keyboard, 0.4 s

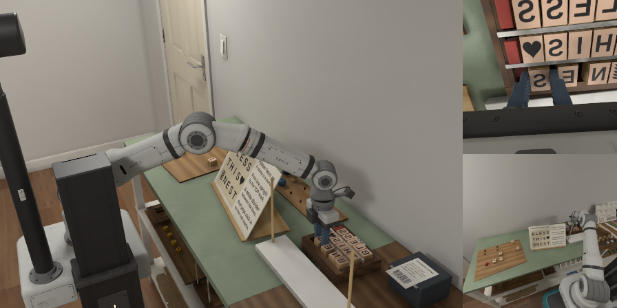R 225 920 1184, 0 100 -1, 38 -1 -92, 27. Base. Camera 978, -2 46 89, 100 5 0

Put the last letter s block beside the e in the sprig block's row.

> d2 f3 s7 x27
